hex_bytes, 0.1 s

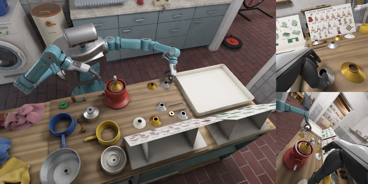R -251 672 611, 17 99 -1, 98 -17 -5, 96, tips 15 -12 123, 21 106 124, 4 106 125. L 254 909 828, -45 86 -22, -45 0 89, 26, tips 16 -19 107, 16 -76 107, 6 -44 75. Base. Camera 1767, 3 79 61, 100 -4 0

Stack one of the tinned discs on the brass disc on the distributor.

8008008008008008000008008008008008008008008008007E47FA82D800800800BA8800800800800800800800800800800800800
